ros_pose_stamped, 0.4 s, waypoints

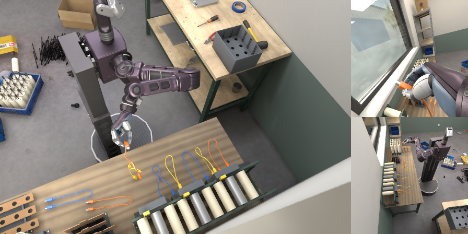R -97 -520 1343, -7 -85 -53, -100 9 0, 10, tips 12 28 104, 19 51 105, 6 50 105, -9 36 47, -18 36 43. Base. Camera -185 -903 2232, 30 38 -87, 86 -50 8
pose: {position: {x: -0.0966, y: -0.5199, z: 1.3430}, orientation: {x: 0.590, y: -0.645, z: 0.329, w: 0.357}}
gripper: {position: 0.0102}
thumb: {thumb_x: 0.0121, thumb_y: 0.0277, thumb_z: 0.1041}
index: {index_x: 0.0192, index_y: 0.0507, index_z: 0.1048}
middle: {middle_x: 0.0058, middle_y: 0.0503, middle_z: 0.1048}
ring: {ring_x: -0.0087, ring_y: 0.0365, ring_z: 0.0466}
little: {little_x: -0.0185, little_y: 0.0355, little_z: 0.0426}
base: {forward: 0.0000, left: 0.0000, turn_left: 0.000}

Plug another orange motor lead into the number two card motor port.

pose: {position: {x: -0.0969, y: -0.5244, z: 1.4330}, orientation: {x: 0.591, y: -0.646, z: 0.327, w: 0.355}}
gripper: {position: 0.0000}
thumb: {thumb_x: 0.0135, thumb_y: 0.0447, thumb_z: 0.0981}
index: {index_x: 0.0192, index_y: 0.0437, index_z: 0.1028}
middle: {middle_x: 0.0048, middle_y: 0.0414, middle_z: 0.1008}
ring: {ring_x: -0.0090, ring_y: 0.0359, ring_z: 0.0472}
little: {little_x: -0.0181, little_y: 0.0355, little_z: 0.0426}
base: {forward: 0.0005, left: 0.0002, turn_left: 0.000}
